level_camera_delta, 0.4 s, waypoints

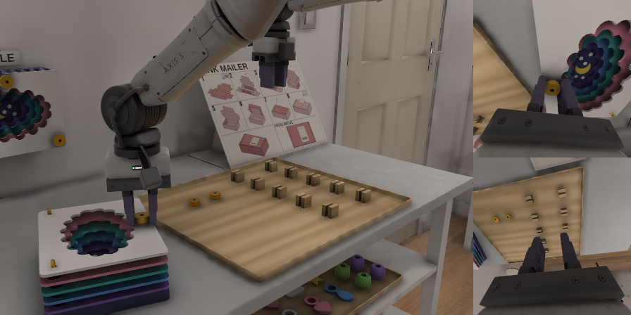R 87 155 1113, -1 100 0, 74 1 68, 30. L -151 306 687, 0 100 0, -98 0 -18, 23. Base. Camera 400, 0 29 96, 100 0 0

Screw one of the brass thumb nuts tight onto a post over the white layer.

R499500500500500500500 L499500500500592501477 B500500500
